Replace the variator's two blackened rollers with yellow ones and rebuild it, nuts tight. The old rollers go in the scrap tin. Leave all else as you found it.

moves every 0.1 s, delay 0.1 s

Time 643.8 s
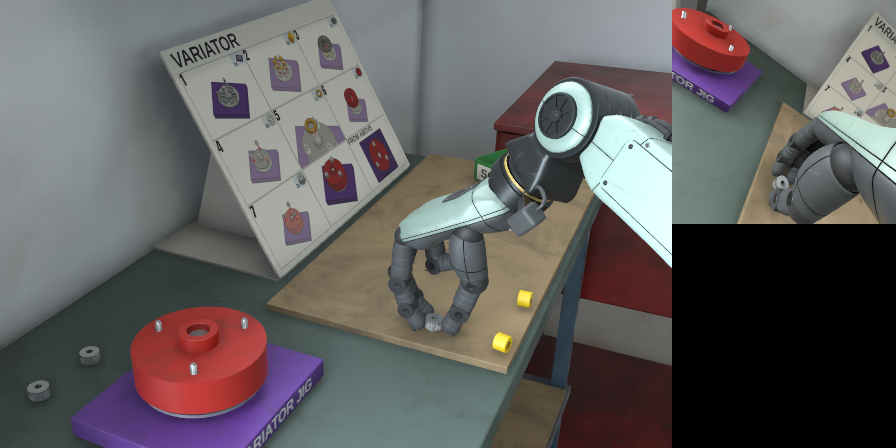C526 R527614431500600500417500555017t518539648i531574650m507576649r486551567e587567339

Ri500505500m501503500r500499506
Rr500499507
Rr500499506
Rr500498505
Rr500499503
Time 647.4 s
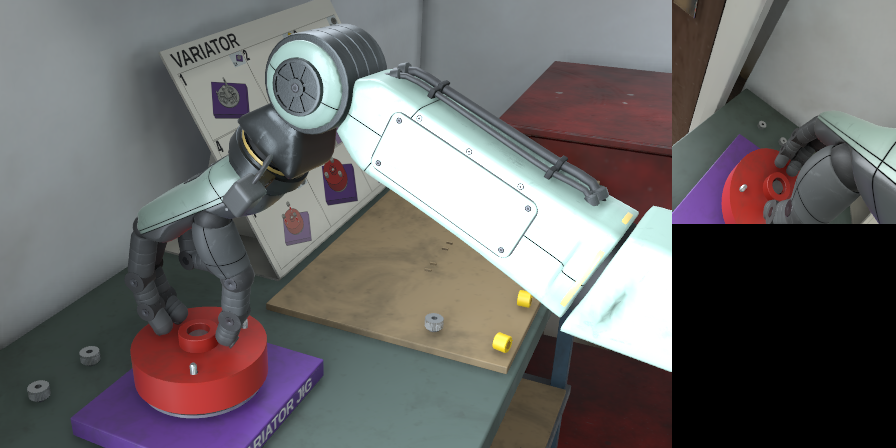C526 R469597402500600500411500546042t519526648i531587650m508587650r487548580e567564347

hold
Rt500502500i500499500m500499500
Rt500505500i500496500m500496500
hold
Rt500504500i500496500m500496500
Rt500503500i500496500m500496500
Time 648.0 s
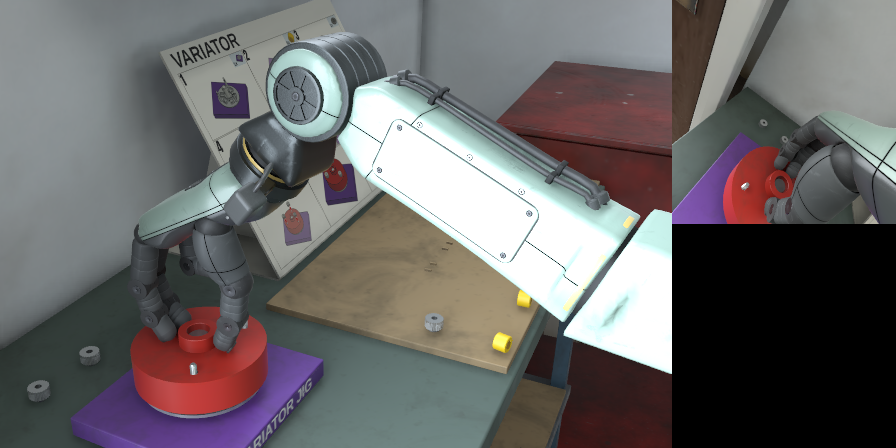C526 R469598402500600500411500546035t519529648i531584650m508584649r487548580e567564347

Rt500503500i500496500m500496500
Rt500504500i500496500m500496500
Rt500499500i500499500m500501500
Rt501506499i500498500m500497499r500500499
Rt501513497i499495499m500494498r500500496
Rt502519495i499492498m500491497
Rr500500496
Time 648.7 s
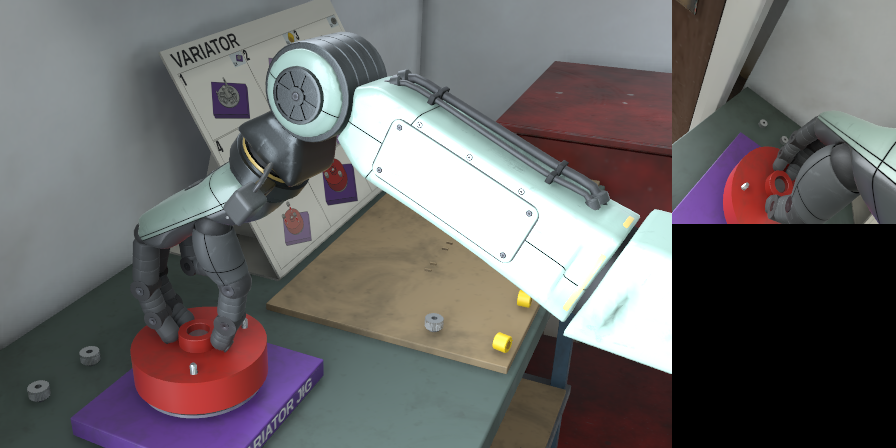C526 R469598402500600500411500546029t520532648i531580650m508580650r487548577e567564347

Rt501518495i499491498m499490497r500500497
Rr500500497
Rr500501497
R500499500m500491497r500501497
R500494500
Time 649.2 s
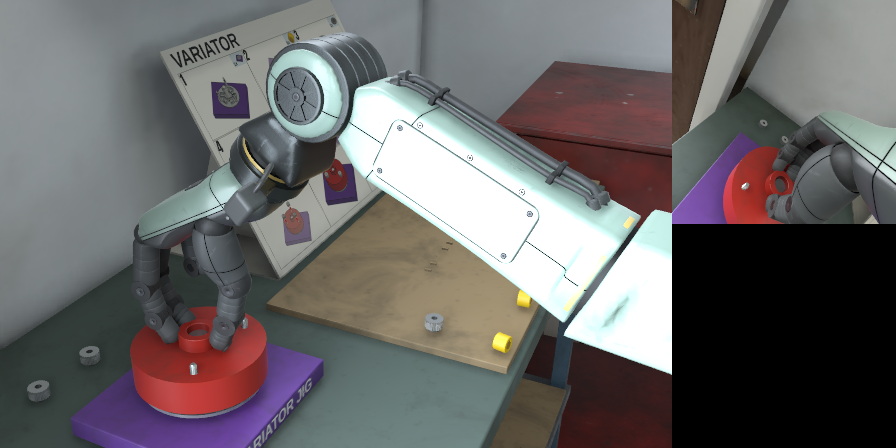C526 R469598402500600500411500546027t520533648i531579650m507580650r487549572e567564347

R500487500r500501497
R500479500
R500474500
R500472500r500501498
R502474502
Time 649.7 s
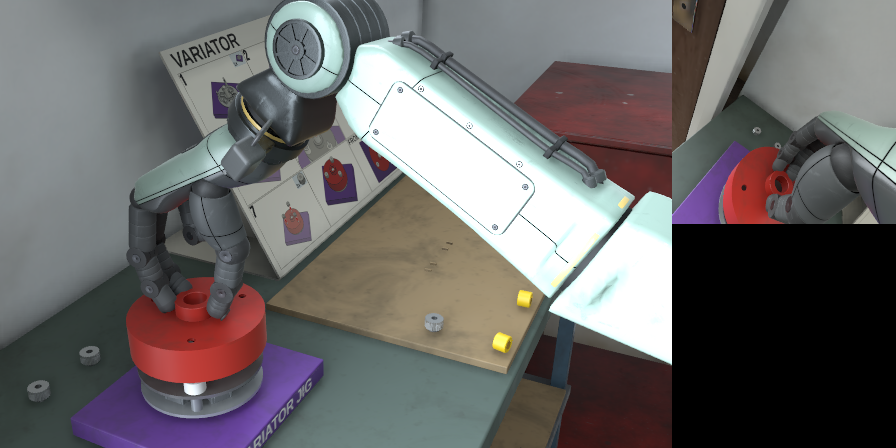C526 R469588402500600500411500546027t519533648i531579650m508580650r486550569e565563348

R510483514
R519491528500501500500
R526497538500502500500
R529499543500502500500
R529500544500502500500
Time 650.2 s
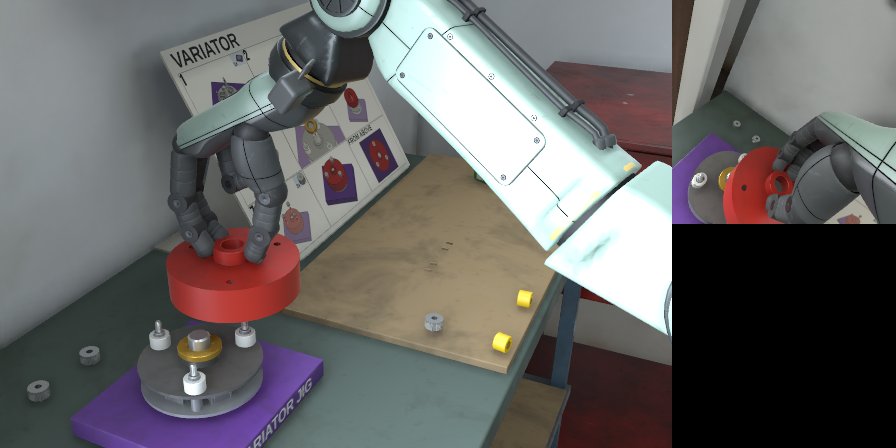C526 R478582415500600500412500547027t520533648i531578650m508580650r486551567e565562353

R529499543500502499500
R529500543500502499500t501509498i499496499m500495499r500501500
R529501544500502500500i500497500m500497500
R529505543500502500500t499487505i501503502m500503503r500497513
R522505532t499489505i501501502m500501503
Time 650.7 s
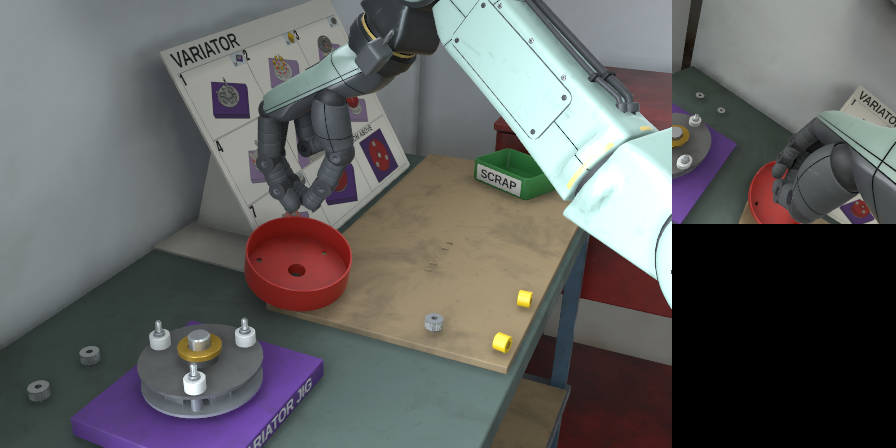C526 R495582439499600499414500550000t521551644i530569648m508569647r486552567e568560363

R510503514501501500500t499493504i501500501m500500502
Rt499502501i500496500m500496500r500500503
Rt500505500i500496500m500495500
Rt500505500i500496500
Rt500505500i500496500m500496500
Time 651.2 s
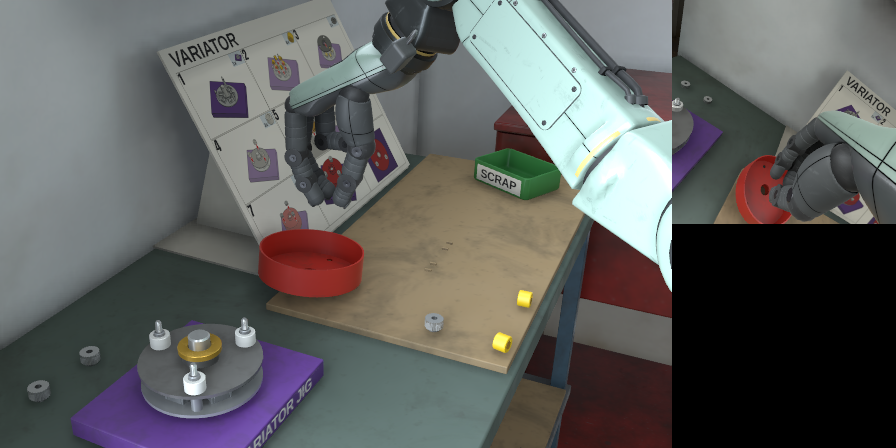C526 R499583445500600500414500551005t520544649i531568650m508568650r487548580e569559366

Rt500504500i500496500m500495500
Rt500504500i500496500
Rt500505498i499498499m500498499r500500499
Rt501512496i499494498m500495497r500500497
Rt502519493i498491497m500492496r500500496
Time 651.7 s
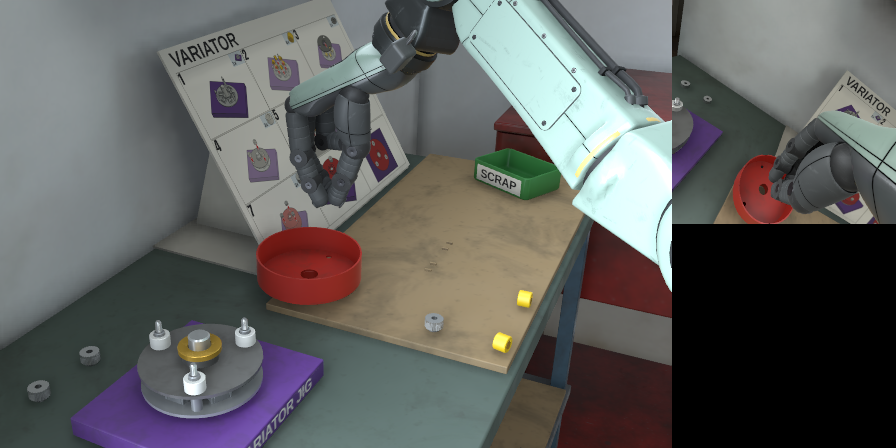C526 R499583445500600500414500551000t520550648i530563649m508563649r487548580e569559366

R501501501t502517494i498492497
R504507502500498500500t501507497i499499499m500499499r500500499
R508514503501496500500t500492500i500510500m500509500r500500502
R511520504502495501500t500482501i501515501m499516501r500500504
R512523505502494501500m500515501
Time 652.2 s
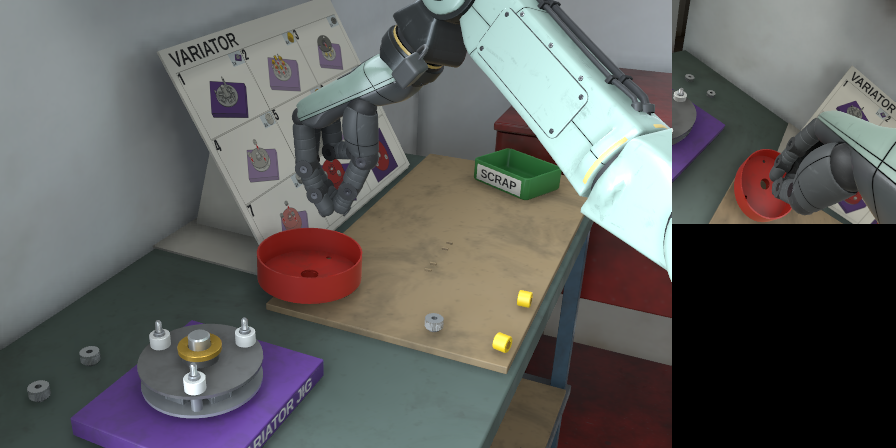C526 R501588446499600501412499548000t520550647i530567649m508566649r487548577e570560366

R512525505502494500500t499488501i500507500m500508501
R509523503501496500500
R505519502501498501500
R502514501
R501507500
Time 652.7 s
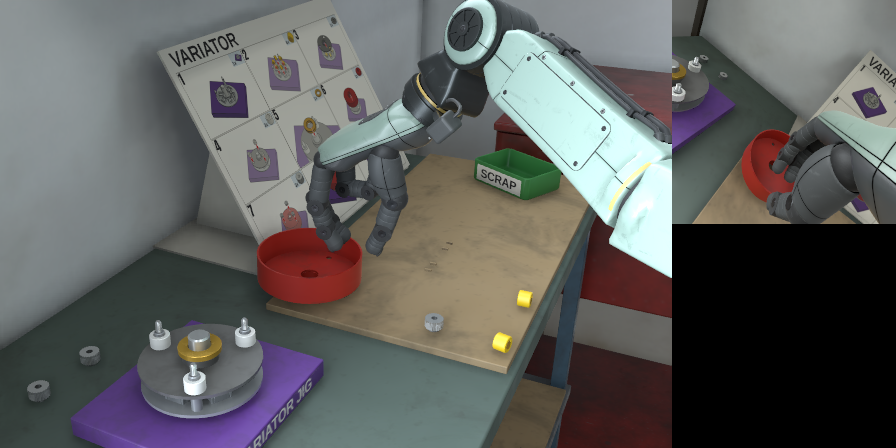C526 R506600448498600503409497541023t519535648i531577650m508577650r487548580e574561364

hold
hold
R500506500499499500500
R500511500498499500500
R500514500
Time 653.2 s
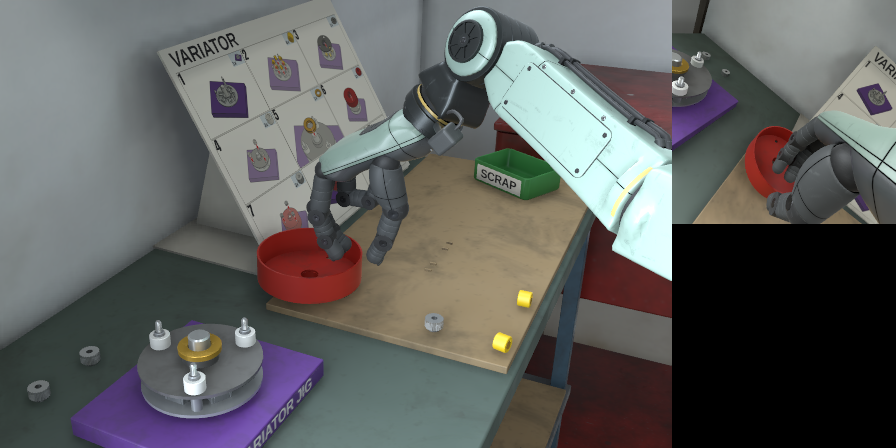C526 R506603448498600502408497540023t519535648i531577650m508577650r487548580e574561363

R500514500
R500513499
R500509499
R500505500500500501500
hold
